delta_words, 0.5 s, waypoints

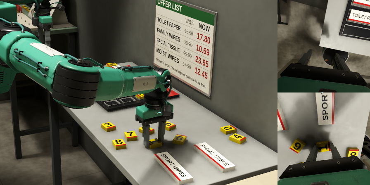R 59 677 1309, 0 100 1, -86 0 -51, 43. L -403 543 1964, 0 100 -1, 49 -1 -87, 80. Base. Camera 695, 1 37 93, 100 -2 0

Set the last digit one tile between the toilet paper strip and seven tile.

R left 7 up 45 away 18 tipaway 0 close 9 L left 1 tipaway 1 cw 1 B500500500
